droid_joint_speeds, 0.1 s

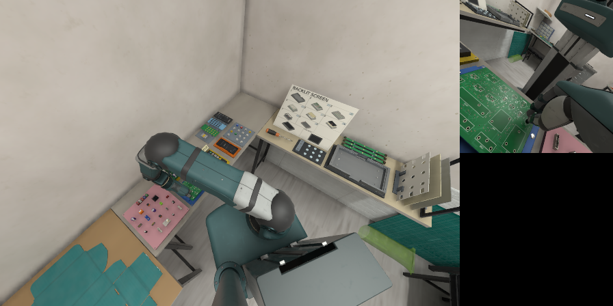R joints -48 64 88 67 -167, 342 282 850, 7 -12 -99, -79 -62 2, 0, tips 15 43 123, 24 50 125, 6 49 123. Torso joints 746. Base. Camera 5 150 1684, 51 -18 -84, -32 -95 0

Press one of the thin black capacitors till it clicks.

[0.00, -0.01, 0.02, -0.01, 0.00, 1.00, 0.000, 0.000, 0.000, 0.000, 0.000, 0.000, 0.000, 0.000, 0.000, 0.000, 0.000, 0.000, 0.00]
